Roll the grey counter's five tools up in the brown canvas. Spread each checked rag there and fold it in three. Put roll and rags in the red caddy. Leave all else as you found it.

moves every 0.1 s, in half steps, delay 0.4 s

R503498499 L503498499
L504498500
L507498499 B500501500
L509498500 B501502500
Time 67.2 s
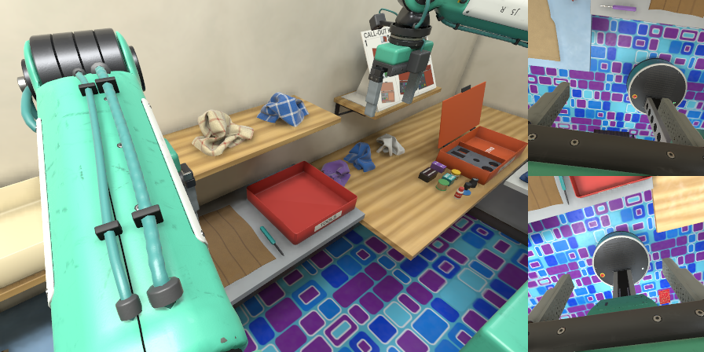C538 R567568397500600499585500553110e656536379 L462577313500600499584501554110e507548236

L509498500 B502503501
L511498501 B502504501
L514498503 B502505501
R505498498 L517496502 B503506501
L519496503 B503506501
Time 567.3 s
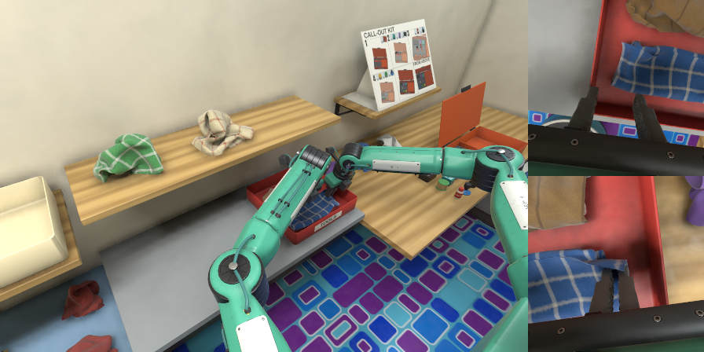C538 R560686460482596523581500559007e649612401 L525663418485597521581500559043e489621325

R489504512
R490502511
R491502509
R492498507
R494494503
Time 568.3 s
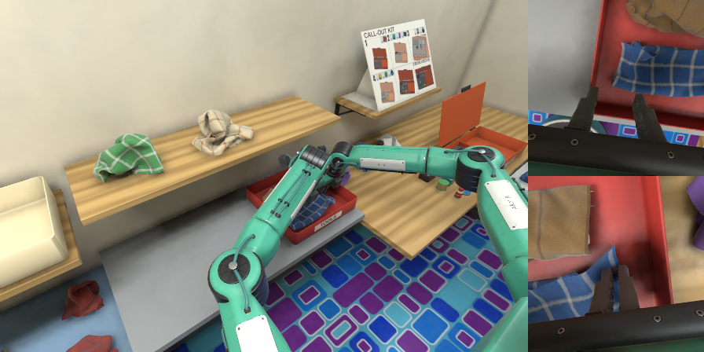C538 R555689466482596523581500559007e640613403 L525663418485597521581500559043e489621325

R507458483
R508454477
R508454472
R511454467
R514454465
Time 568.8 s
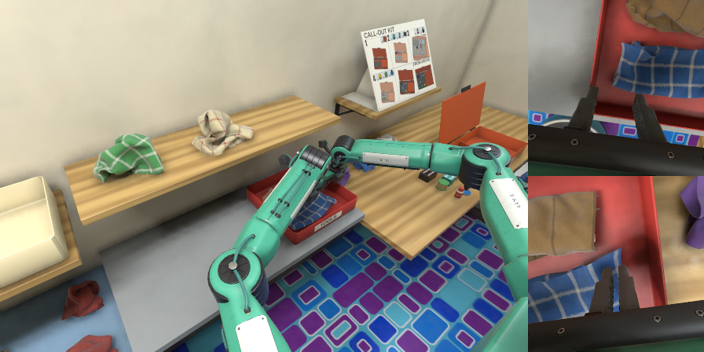C538 R556681465482596524581500559007e642611402 L525663418485597521581500559043e489621325

R516456461
R516458457e523482490
R513464459e519480490
R511468467e515488492
R507480479
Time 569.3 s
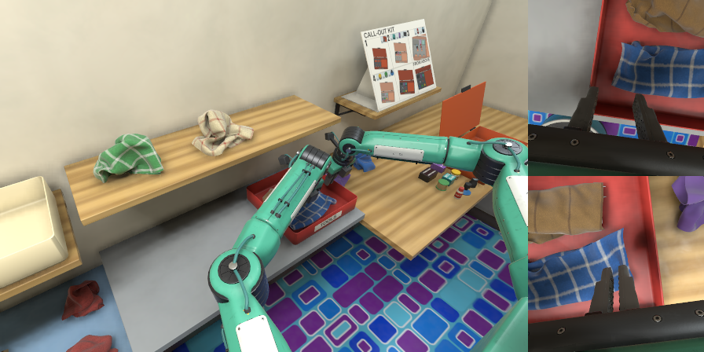C538 R559669457482595524581500559007e649606400 L525663418485597521581500559043e489621325

R504488488
R501494494
hold
hold
R500500500501500498503 L498500499500500500463
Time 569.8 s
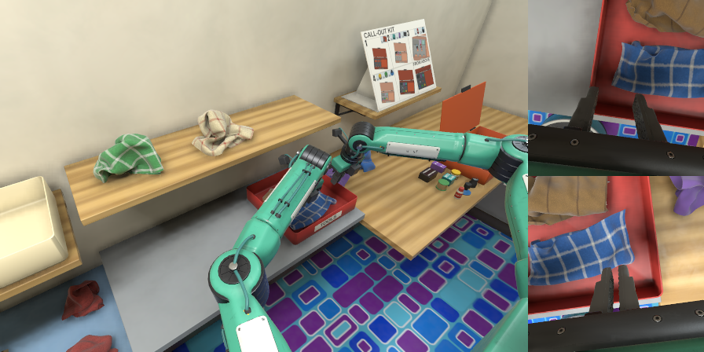C538 R562662449482596524581500559007e656602397 L525662418485597521581500559043e489621325

R499506502501500498503 L496506503
R498520508502500496496 L494516508
R496530516504500493500 L493526514
R495540522505500491500 L490536519
R494546524505500491500 L488542523
R494546524504502493500 L489542521502500501500e528516508
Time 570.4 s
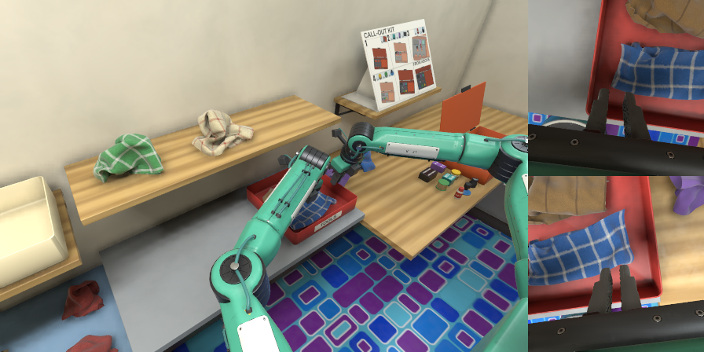C538 R562664450484596524581499559003e655603398 L524664420485597520581500559003e490622326

R494542520503500495500 L491538518
R496538516503500495500 L493534512
R496534512 L494532506
R496528507 L495528502
R498524504502500501500 L498524499
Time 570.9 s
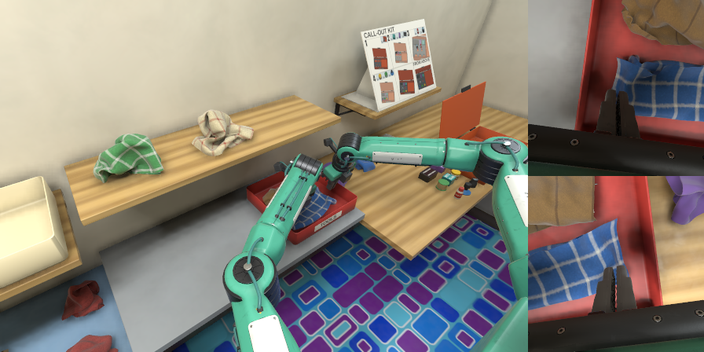C538 R560675457491596527581491559003e648605400 L521675426485597520581500559003e494626327

R499520502 L498520499
R500516500 L499514497
R498512499 L499510497
R499508497 L499508497
R499504497 L500506496
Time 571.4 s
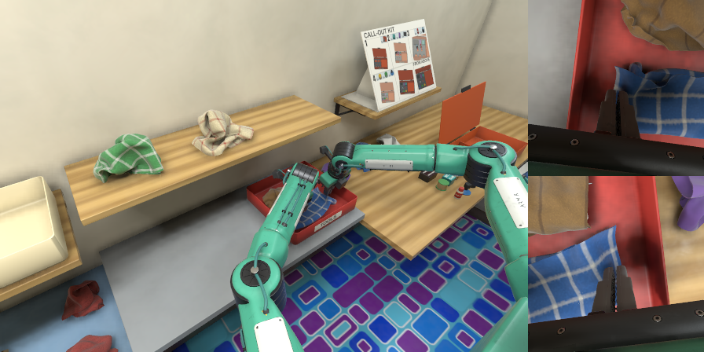C538 R560685460492596528580489558003e644609402 L521683428485597521581500559003e497630328

R499502497 L500502496
hold
hold
hold
hold
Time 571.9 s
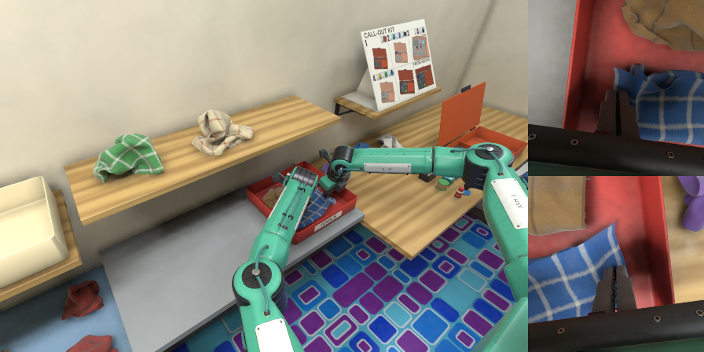C538 R559688460492596528580489558003e643611402 L520687428485597521581500559003e498633328

hold
L499498497
R499498497 L499500497
R499500497
L499500497
R501498498 L499500497
R501498498
L497500496
R502500496 L497502496
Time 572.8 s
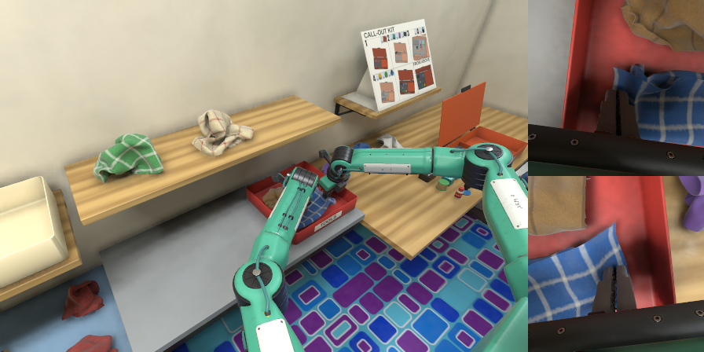C538 R559688460492596528580489558003e643611402 L520687428485597521581500559003e499633328

R507500495 L498502495
R512498495 L497500494
R512498495 L497498494
R510498494 L497500494
R510498494
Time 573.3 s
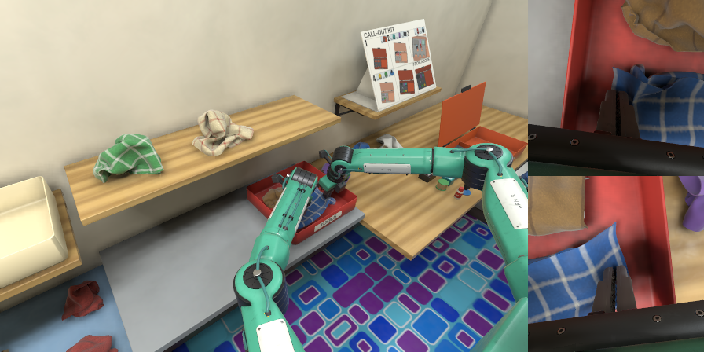C538 R560689460492596528580489558003e644611402 L520688428485597521581500559003e498633328

R512500495 L498500495
R512500495 L497500494
R509500496 L497500494
R504498497500500500497
hold
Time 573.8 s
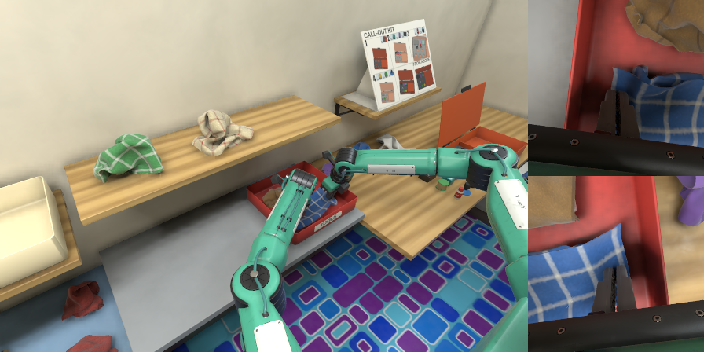C538 R563689459492596528580489558003e647611401 L520688428485597521581500559003e497634327

R499498497500500500506
hold
hold
hold
hold
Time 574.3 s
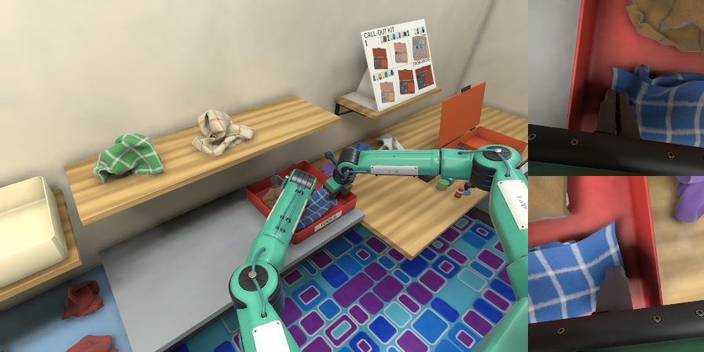C538 R564689459492596528580490558000e648612401 L519688427485597521581500559003e496634327

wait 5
R499496497 L498498495
R499492497 L498494495
R500488496 L499490497
R500482496 L500484496
R500478496 L501480494
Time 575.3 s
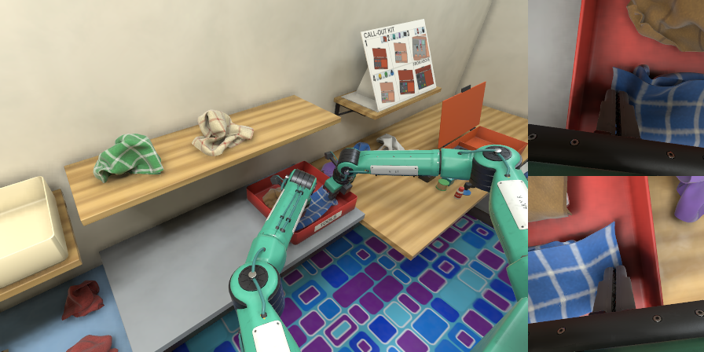C538 R564689459492596528580490558002e648612401 L519688427485597521581500559003e496634327

R499472493 L501474494
R497468492 L503468495
R499462488 L503460490
R503456486 L504456488
R502452483 L506452485
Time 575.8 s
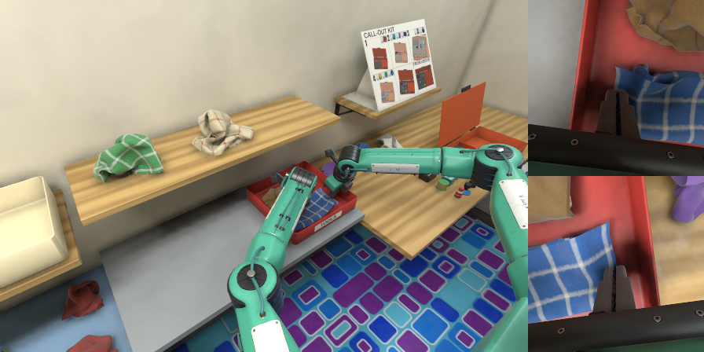C538 R564686459492596528580490558002e649611401 L519686427485597521581500559003e496632327

R504450480 L507450479
R506450476 L507450474
R505454473e504492497 L507452474e487476495
R504458475e506482494 L506460476e490478497
R506466480 L503468481e493486496
